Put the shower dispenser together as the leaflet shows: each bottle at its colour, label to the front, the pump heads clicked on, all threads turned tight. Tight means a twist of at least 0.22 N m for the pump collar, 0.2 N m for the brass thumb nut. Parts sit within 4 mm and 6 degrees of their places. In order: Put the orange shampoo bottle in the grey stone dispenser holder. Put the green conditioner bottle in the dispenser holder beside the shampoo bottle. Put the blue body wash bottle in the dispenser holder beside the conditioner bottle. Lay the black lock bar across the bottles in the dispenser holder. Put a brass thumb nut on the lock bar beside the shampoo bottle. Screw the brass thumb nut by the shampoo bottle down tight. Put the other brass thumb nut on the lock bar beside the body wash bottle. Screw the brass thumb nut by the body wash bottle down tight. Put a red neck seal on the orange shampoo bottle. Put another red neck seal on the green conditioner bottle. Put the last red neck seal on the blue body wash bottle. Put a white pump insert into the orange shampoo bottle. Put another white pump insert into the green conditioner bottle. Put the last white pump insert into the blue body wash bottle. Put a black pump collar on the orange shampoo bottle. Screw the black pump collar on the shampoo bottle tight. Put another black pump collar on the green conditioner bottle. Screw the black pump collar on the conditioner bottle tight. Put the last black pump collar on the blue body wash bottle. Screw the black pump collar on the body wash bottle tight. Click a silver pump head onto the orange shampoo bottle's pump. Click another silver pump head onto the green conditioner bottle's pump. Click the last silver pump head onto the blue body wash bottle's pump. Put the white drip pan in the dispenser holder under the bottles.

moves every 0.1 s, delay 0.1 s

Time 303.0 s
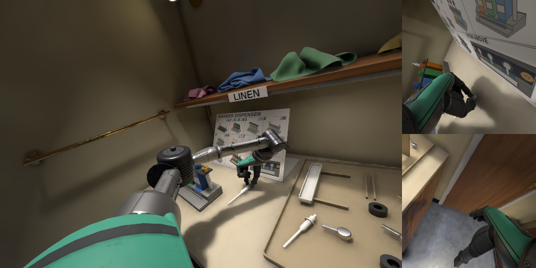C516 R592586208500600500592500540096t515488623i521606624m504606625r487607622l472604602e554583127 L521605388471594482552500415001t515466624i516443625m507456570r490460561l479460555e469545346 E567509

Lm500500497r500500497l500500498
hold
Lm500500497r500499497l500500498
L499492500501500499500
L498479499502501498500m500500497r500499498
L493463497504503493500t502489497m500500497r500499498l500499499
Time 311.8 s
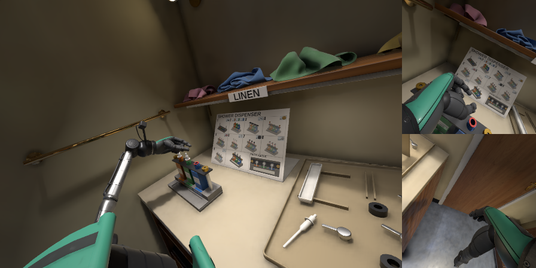C516 R592586208500600500592500540096t515488623i521606624m504606625r487607622l472604602e554583127 L473555404583550475470501405010t515471624i515436625m507456574r490460566l479461560e414569318 E567509

L548503469503538506500e522486529
L545509470504538506500
L542512472505538505500e522476527
L541514473506538505500e523471525
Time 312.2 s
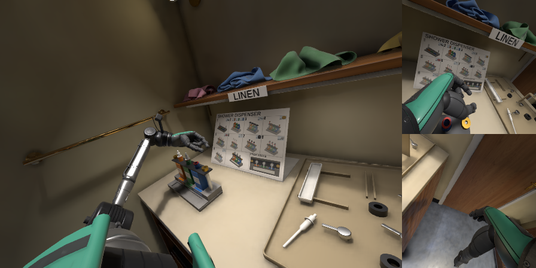C516 R592586208500600500592500540096t515488623i521606624m504606625r487607622l472604602e554583127 L490558391555558440426501433010t515471624i515436625m507456574r490460566l479461560e422562329 E567509

L540516472506538504500
L539517472506537503500
L538518473506537502500
L538518472507537502500
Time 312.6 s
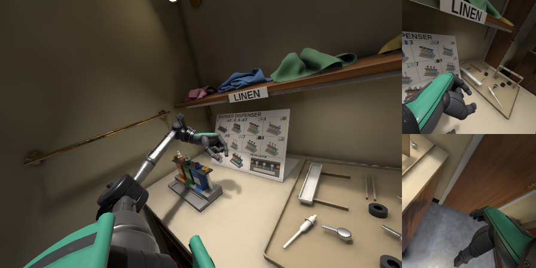C516 R592587208500600500592500540096t515488623i521606624m504606625r487607622l472604602e554583127 L505566379516566426402501480010t515471624i515436625m507456574r490460566l479461560e435550339 E567509

L538519471507537501500
L537520469507537499500
L537522469507537498500
L538523467507538498500e553490507
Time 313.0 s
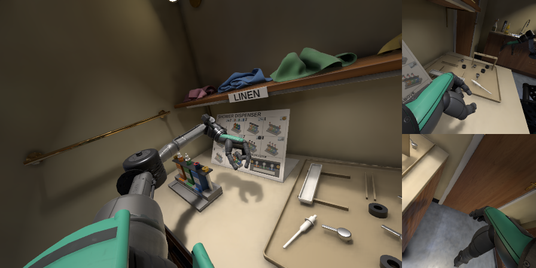C516 R592587208500600500592500540096t515488623i521606624m504606625r487607622l472604602e554583127 L518574367478573435405500532010t515471624i515436625m507456574r490460566l479461560e454540345 E567509

L540524465506538497500
L542525462505537496500
L544525460505535495500
L544526458504532495500
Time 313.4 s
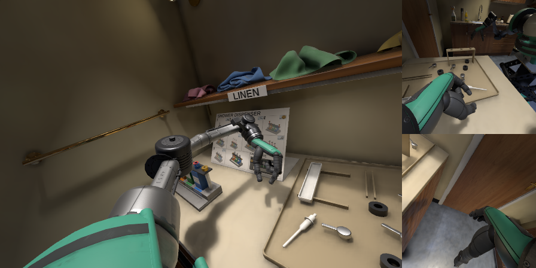C516 R592586208500600500592500540096t515488623i521606624m504606625r487607622l472604602e554583127 L533584353453578459434500575010t515471624i515436625m507456574r490460566l479461560e476538345 E567509

L542525459503527495500e550501489
L537521464502519496500
L527515473
L516510484
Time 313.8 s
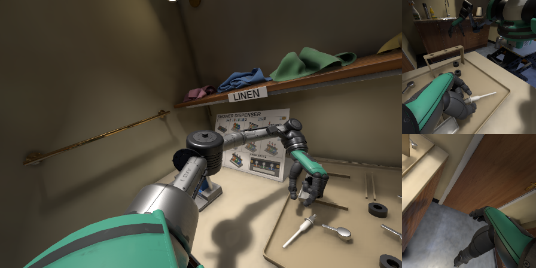C516 R592587208500600500592500540096t515488623i521606624m504606625r487607622l472604602e554583127 L548593339447582476459500591010t515471624i515436625m507456574r490460566l479461560e493539341 E567509

L507504494
L502501499500500500500
L500499500
hold
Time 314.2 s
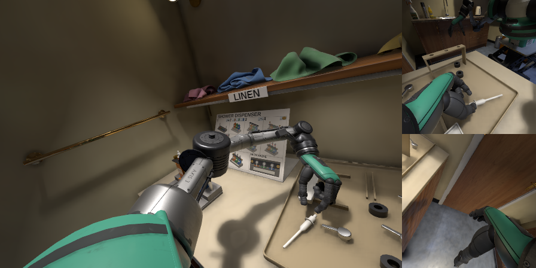C516 R592587208500600500592500540096t515488623i521606624m504606625r487607622l472604602e554583127 L551595338447582476459500591010t515471624i515436625m507456574r490460566l479461560e495540341 E567509

L500500500
L503510501500499500500
L506521502500498499500
L507526502
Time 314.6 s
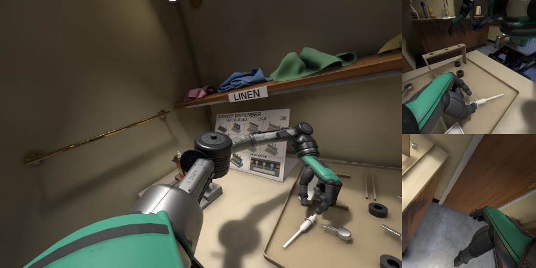C516 R592586208500600500592500540096t515488623i521606624m504606625r487607622l472604602e554583127 L552598338448582475457500590010t515471624i515436625m507456574r490460566l479461560e497542340 E567509

L505523502
L502515500
L500506500
hold
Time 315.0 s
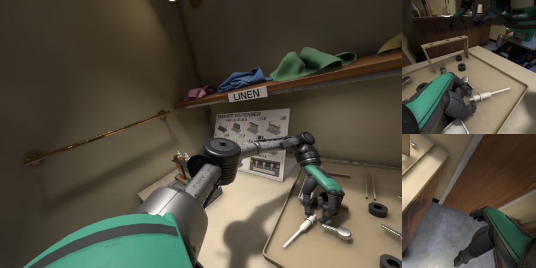C516 R592586208500600500592500540096t515488623i521606624m504606625r487607622l472604602e554583127 L553605338449582475457500590010t515471624i515436625m507456574r490460566l479461560e499546339 E567509

Lt500498500i500502500
Lt500495500i500505500
hold
Lt500496500i500505500
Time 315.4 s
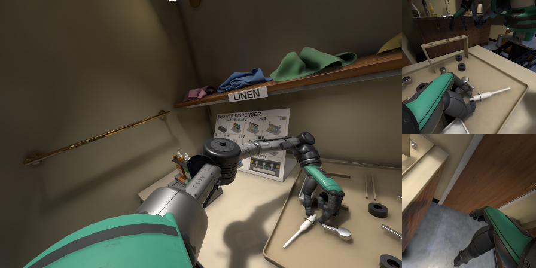C516 R592587208500600500592500540096t515488623i521606624m504606625r487607622l472604602e554583127 L553605338449582475457500590004t515467624i515439626m507456575r490460566l479461560e499546339 E567509

Lt500496500i500505500
Lt500496500i501505500
Lt500496500i501506500
Lt500499500i500503500
